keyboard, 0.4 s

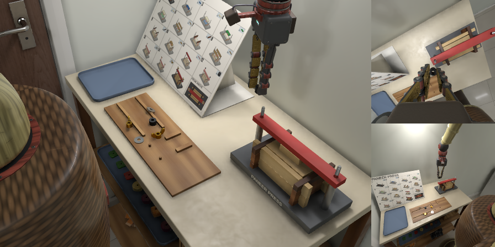R 169 514 729, 0 100 0, 16 0 -99, 17. Camera 732, 0 66 75, 100 0 0

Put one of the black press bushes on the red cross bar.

> d11 r2 s5 q1 x6
